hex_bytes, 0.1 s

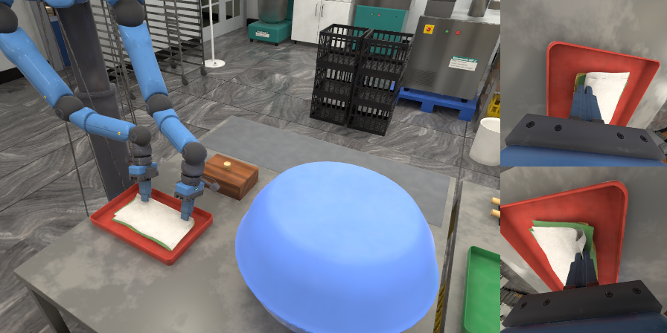R -369 806 941, 4 91 -41, 48 34 81, 3. L -210 806 848, -17 94 -29, -48 -34 -81, 2. Base. Camera 846, 0 58 82, 100 -1 0

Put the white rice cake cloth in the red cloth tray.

800800800800800800F15800800800800800800FFF800800800
